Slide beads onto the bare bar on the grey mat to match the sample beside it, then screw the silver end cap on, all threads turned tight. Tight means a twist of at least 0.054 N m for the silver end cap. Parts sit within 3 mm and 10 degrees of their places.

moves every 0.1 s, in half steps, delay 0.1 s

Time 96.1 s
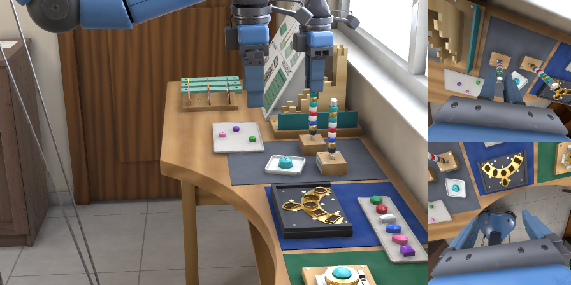C520 R514585534502600500502500400094e435540522 L551603607499600500527500404023e473532613

L500500500500402500500
L500498500502398499500
L498500501502398499500
L498500501500398500500
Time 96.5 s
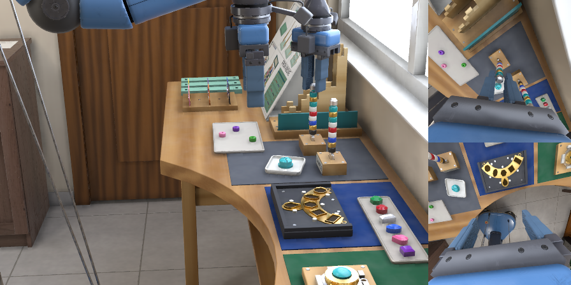C520 R514585534502600500502500400094e435540522 L551603607500600500586501449023e473532613

L500498500500398500500
L500498500500398500500
L500500500500398500500
L498500501500398500500
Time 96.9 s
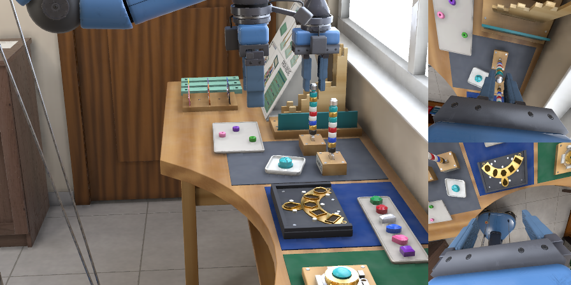C520 R514585534502600500502500400094e435540522 L551603607500600500597500523023e473532613

L500498500500398500500
L500498500500398500500
L500498500502398499500
L498500499502398499500
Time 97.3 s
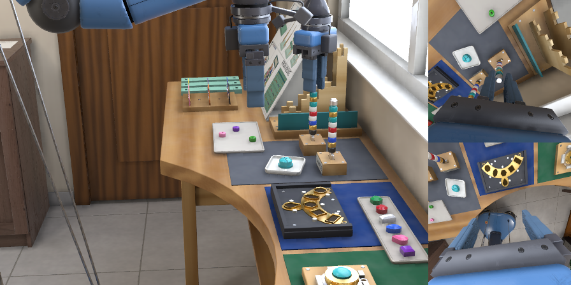C520 R514585534502600500502500400094e435540522 L551603607500600500553500585023e472532613

L498500499500398500500
L500500500500398500500
L500500500500398500500
L500498500500398500500
